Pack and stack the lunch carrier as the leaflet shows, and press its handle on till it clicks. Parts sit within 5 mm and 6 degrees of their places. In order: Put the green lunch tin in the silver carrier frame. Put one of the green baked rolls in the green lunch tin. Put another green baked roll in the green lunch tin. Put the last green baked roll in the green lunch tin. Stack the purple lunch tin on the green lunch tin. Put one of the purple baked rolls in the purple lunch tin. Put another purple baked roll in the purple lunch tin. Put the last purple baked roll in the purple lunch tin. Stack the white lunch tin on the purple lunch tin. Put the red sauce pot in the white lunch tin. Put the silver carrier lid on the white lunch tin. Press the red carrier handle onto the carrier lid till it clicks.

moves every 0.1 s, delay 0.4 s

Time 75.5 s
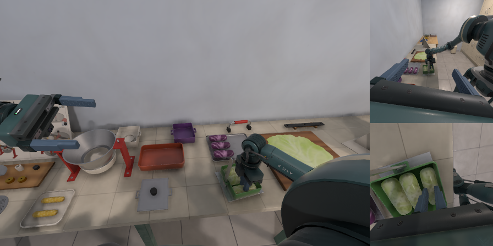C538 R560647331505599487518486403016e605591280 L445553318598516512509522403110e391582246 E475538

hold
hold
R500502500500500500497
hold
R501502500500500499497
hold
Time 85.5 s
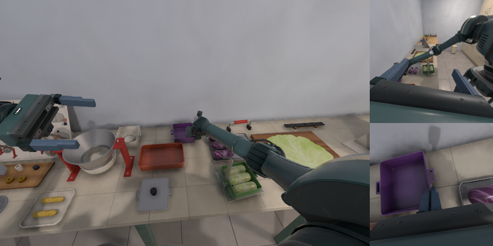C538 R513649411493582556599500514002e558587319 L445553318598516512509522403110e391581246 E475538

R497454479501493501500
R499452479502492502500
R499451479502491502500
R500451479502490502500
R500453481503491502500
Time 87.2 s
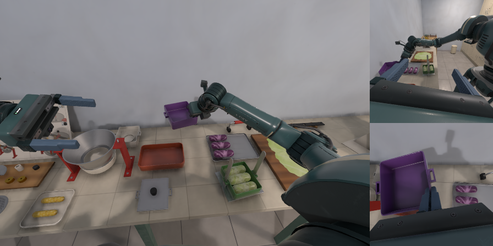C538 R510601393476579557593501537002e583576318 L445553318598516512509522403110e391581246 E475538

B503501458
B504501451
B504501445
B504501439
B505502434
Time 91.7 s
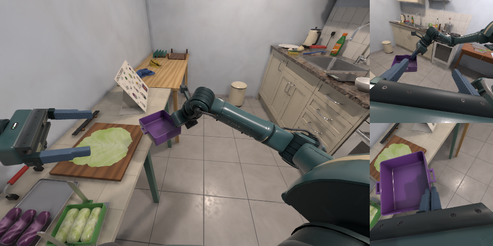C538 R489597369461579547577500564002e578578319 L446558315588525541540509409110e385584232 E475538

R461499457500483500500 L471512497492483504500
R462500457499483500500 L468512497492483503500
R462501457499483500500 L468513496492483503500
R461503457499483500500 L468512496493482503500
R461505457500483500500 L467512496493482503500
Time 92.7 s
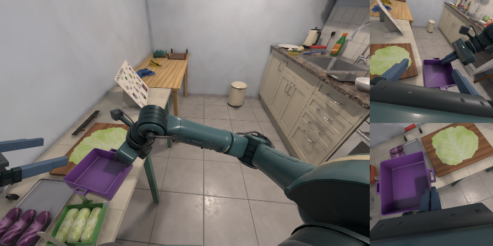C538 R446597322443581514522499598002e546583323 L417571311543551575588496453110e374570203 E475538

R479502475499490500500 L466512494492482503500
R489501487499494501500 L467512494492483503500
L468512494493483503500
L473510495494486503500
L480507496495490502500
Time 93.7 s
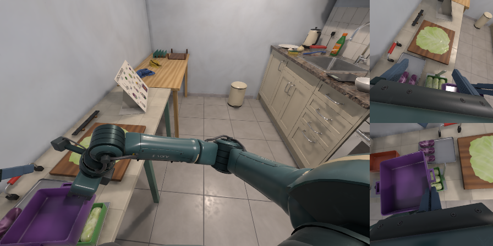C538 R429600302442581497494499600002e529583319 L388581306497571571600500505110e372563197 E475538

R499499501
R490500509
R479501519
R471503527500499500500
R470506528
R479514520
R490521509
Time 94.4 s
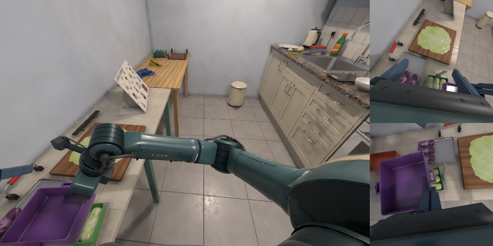C538 R426600305442582497494500600002e526582319 L388581306496571570600500505110e372563197 E475538

R498523502
R500520500
R501513500
hold
hold
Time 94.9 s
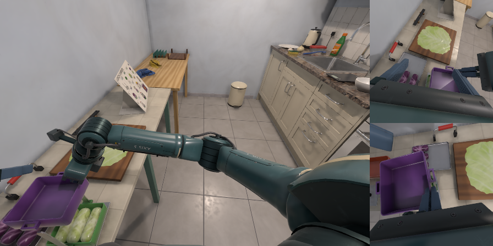C538 R416606314443582496493500600002e520580318 L388582306496571570600500505110e372563197 E475538

hold
hold
hold
R499499499
hold
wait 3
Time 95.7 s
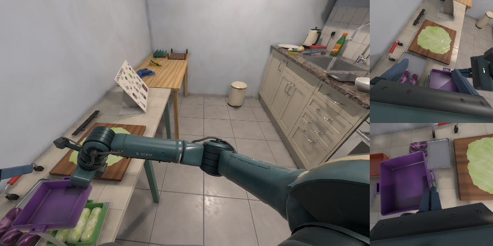C538 R416612314443582497493500600002e521582317 L388582306496571570600500505110e372563197 E475538

R501501500
R501503500
R501505500
R501506500499500500500
R501508500
R500500500499500499500
hold
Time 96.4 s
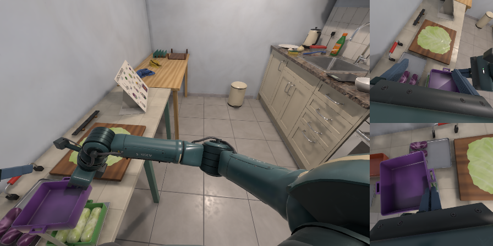C538 R415612314442582497493500600002e521582317 L388582306496571570600500505110e372563197 E475538

hold
hold
hold
hold
R501500499
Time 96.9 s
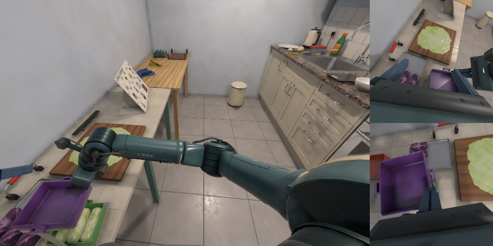C538 R415612314442581496493500600002e521583317 L388582306496571570600500505110e372563197 E475538

R502501498500499499500
R503502498
R503502497
hold
R501499499
R500501499
R500503499
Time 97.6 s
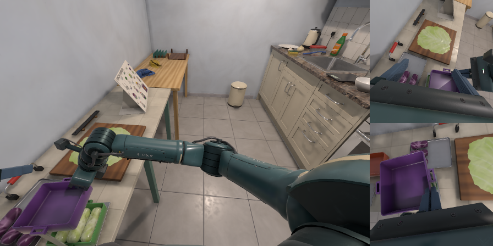C538 R416613314443582496493500600002e522583317 L388582306496571570600500505110e372563197 E475538

R500504499
R500504500
R501504500
hold
hold
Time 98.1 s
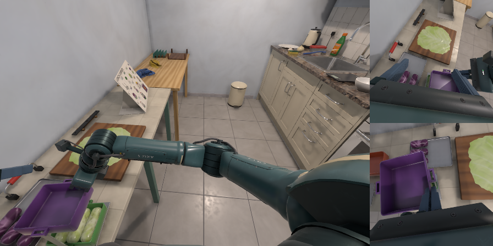C538 R416614313443582496493500600002e522584316 L388582306496571570600500505110e372563197 E475538

hold
R501510500
R501522500
R501533500
R501536500
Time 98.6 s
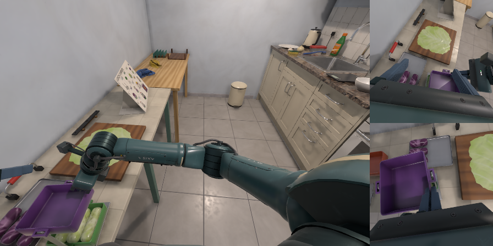C538 R416615313443582496494500600002e522584316 L388582306496571570600500505110e372563197 E475538

R501536500
R501533500
R501524500
R501515500500500499515
R501507500
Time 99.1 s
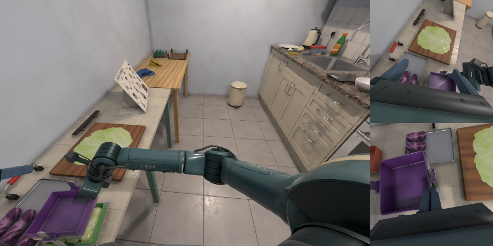C538 R416629313443582496493500600003e523589312 L388582306496571570600500505110e372563197 E475538

R501503500
hold
hold
hold
E508502
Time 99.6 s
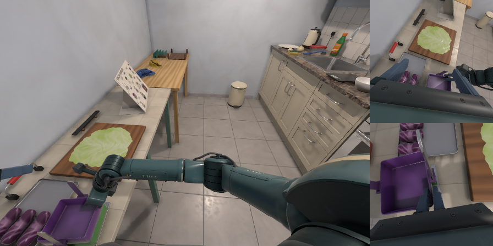C538 R416638313443582496493500600018e523591311 L388582306496571570600500505110e372563197 E475538

E530506
E563513
E597520
E624526
E636529
E632528
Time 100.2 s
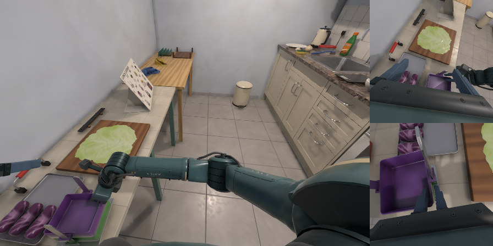C539 R422638318443582499499500600018e528591309 L393581313501571571600500499110e370563205 E478539

E612524
E579516
hold
hold
hold
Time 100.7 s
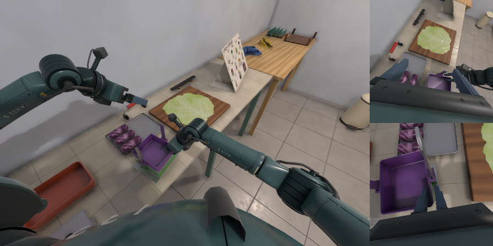C547 R496635349456582536563500578018e573588274 L471578363545571554577500436110e385560294 E518547

hold
hold
hold
hold
R503486497501500500500 L494513500497499503460
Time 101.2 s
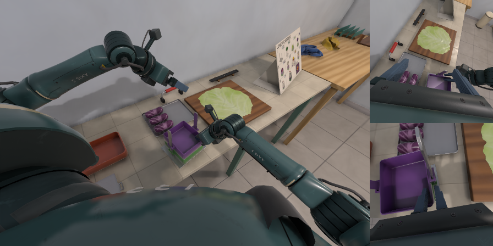C549 R515634348462582542574500567018e579587263 L491578366553571546566500425110e396559311 E527549

R507471494 L487527501494499507460
R516461491501503500500 L481540504492500511460
R524458488501505501500 L479546508490502514460
R532457488501507501500 L480549512489503515460
R536458487501509501500 L481548514489504514467
R537459487501510501500 L481547516489505514500
R537459487502509501500 L481546516489505514500
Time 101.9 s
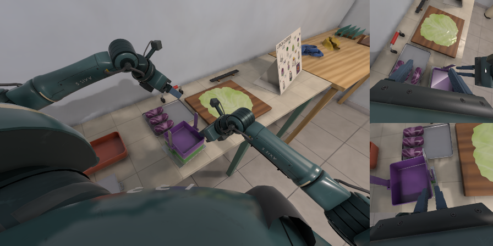C549 R521620345463581545576499565018e587584261 L484592368542582538566501425080e397561311 E527549

R537459488502509501500 L482545516490505515500
R538458487501510501500 L482545516490505515500
R539460486501510501500e521488485 L482544516490506514500
R540462486501510501500 L482543516490505513500
R543468484502510501500 L485535513492504511500
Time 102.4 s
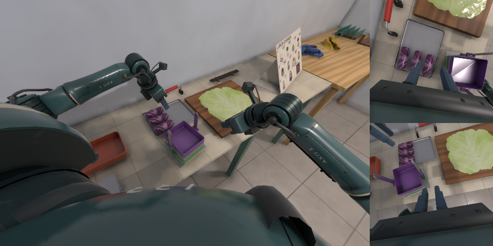C549 R540598338470579553586499551018e602578253 L475617376521596517558502419047e406568317 E527549

R546472482502511501500 L489525510494503508500
R549480478502512501500 L494512505497501505500
R551486477502512501500 L497504502
R552494476503512501500
R552500476503513500500
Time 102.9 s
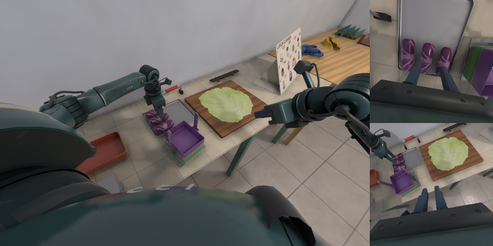C549 R562580330479577561594499534018e614572243 L467636383502600500551499414047e421573323 E527549

R551503475502513500500
R551504475502512500500
R552505475502512500500
R550505475502512500500
R541503479502510500500
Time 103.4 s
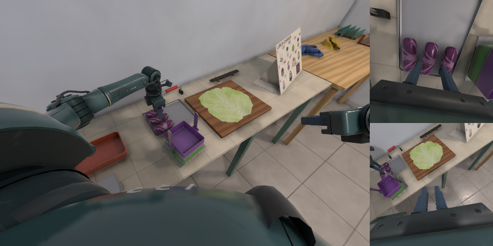C549 R589577317492573567599499512018e624568219 L466637383500600500551500414047e422573323 E527549

R530502485502507500500
R516501493501504500500
R506501498
hold
hold
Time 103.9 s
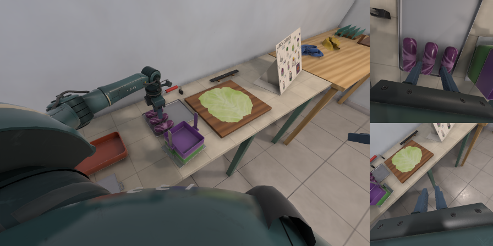C549 R610578306504571570600499495018e626561199 L466637383500600500551500414047e422573323 E527549

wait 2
L498508503500501500500
L496516505
L496522504
L498522502
L500520500
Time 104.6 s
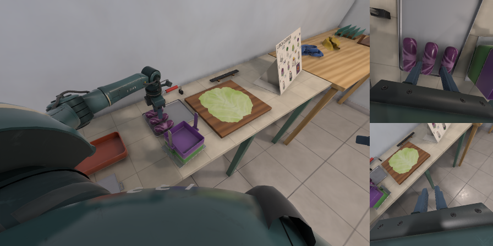C549 R613579305506571571600500492018e626558195 L466638383500600500551500414047e423573323 E527549

L500516500
L500509500
L500503500
hold
L500500500500500500497
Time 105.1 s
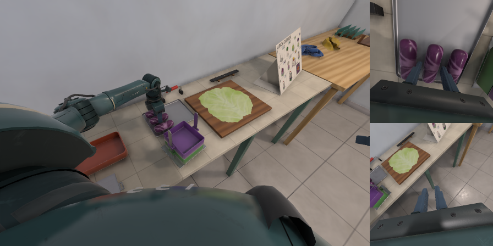C549 R613579305506571571600499492018e626558195 L465648385500600499550500414047e426576323 E527549

L500500500500500500496
hold
L500500500500500500497
hold
L500500500500500500497
hold
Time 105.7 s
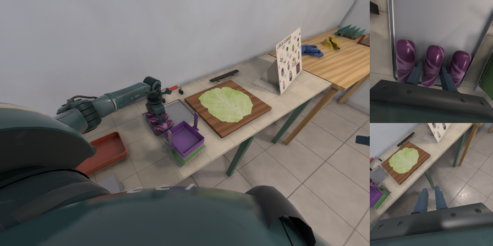C549 R613579305506571571600500492018e626558195 L465650385500600500550500414043e426577323 E527549

hold
hold
hold
L500500500500500500497
L500500500500500500496
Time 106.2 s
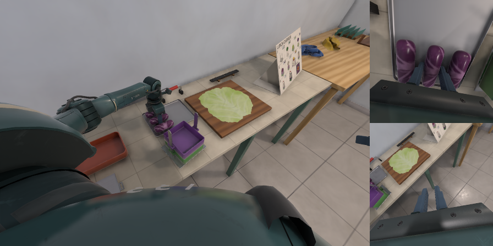C549 R613579305506571571600499492018e626558195 L465650385500600500550500414037e426577323 E527549

hold
hold
L500487500
L500474499
L503462496
L507459491499499499500
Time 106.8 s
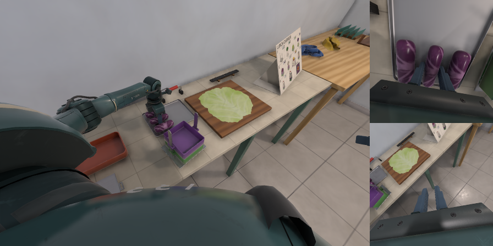C549 R613579305506571571600499492018e626558195 L465650385500600500550500414034e426577323 E527549

L515460482498498498500
L522466473498497498500
L528474466497496498500
L531482461496495498500
L533489459496495498500
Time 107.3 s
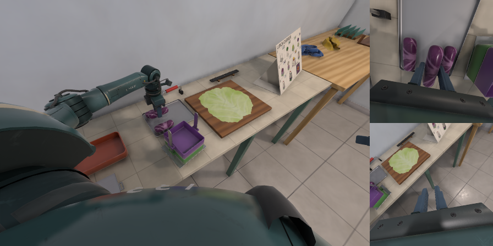C549 R613579305506571571600499492018e626558195 L468632381501600499551498414034e420571323 E527549

L534494458496496497500e506512496
L535497458496495497500
L534499457496495497500
L534500458496495497500
L533500460496496498500
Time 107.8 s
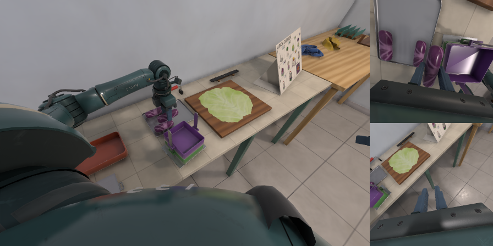C549 R613579305506571571600499492018e626558195 L484623361505600494558492419034e419573322 E527549

L527500467496496498500
L519500476
L510500488
L504499496499500499500
L500499500
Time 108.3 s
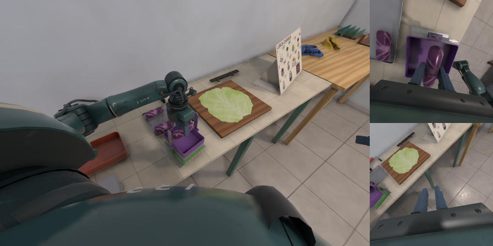C549 R613579305506571571600499492018e626558195 L499623342510599489563485424034e424579321 E527549

hold
hold
hold
L502509500
L503519500
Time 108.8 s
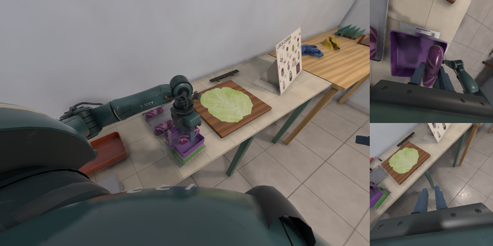C549 R613579305506571571600500492018e626558195 L503623337512598487565482426034e427581320 E527549

L502526500
L501526500
L500521500
L500515499501500500507
L500508500
hold
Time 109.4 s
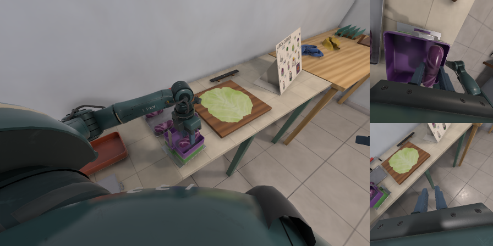C549 R613579305506571571600500492018e626558195 L504631337511598486564482426034e427584318 E527549

hold
hold
hold
hold
L500485500
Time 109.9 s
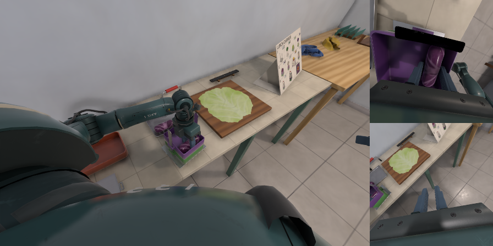C549 R613579305506571571600499492018e626558195 L504636337511599487565483426041e427585317 E527549

L498471501
L489465506
L478470510500500500506
L464481517
L454494521
